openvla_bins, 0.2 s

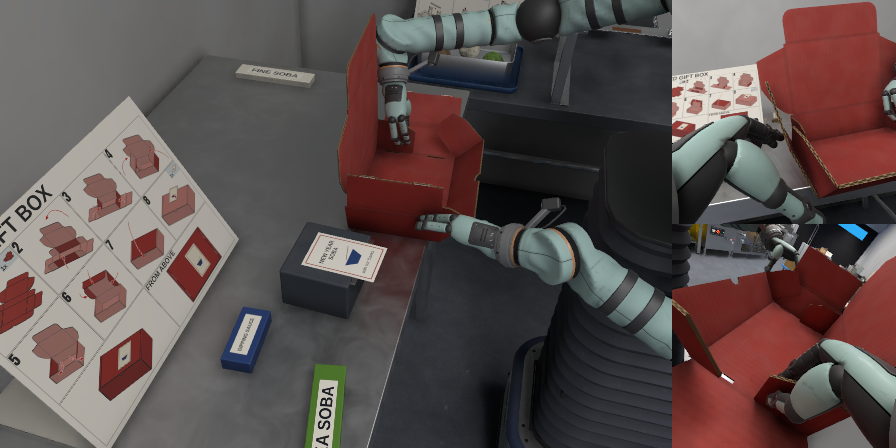R 140 -168 1266, 26 77 58, -27 64 -72, 0, tips 13 30 103, 17 39 104, 3 40 103. L 186 10 1031, -23 5 97, 94 28 21, 81, tips 13 11 103, 18 -88 104, 3 -90 105. Base. Camera 1556, -1 -75 -67

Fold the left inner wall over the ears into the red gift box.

128 128 129 130 122 133 0 128 128 128 128 128 128 128 128 128 132 117 138 131 109 128 255 128 128 128 128 128 128 128 128 128 128 128 128
